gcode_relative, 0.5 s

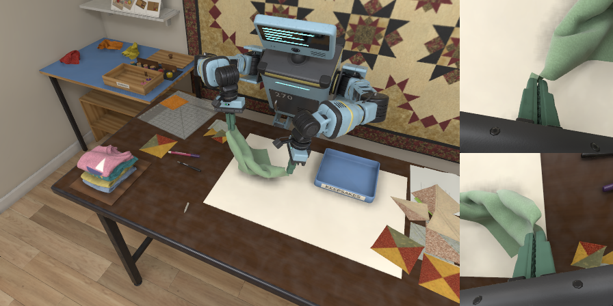R 599 -107 173, 14 15 -98, 16 -98 -12, 2. L 643 160 95, 10 -11 -99, -88 -47 -3, 1. Base. Camera 1435 329 900, -65 -35 -68, -46 89 -1

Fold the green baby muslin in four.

T1 G91 G1 X9.0 Y-2.3 Z-11.8 A0.8 B0.8 C-6.7 S5.2
T2 G91 G1 X11.9 Y-6.0 Z-38.0 A1.7 B-0.1 C-2.8 S0.0
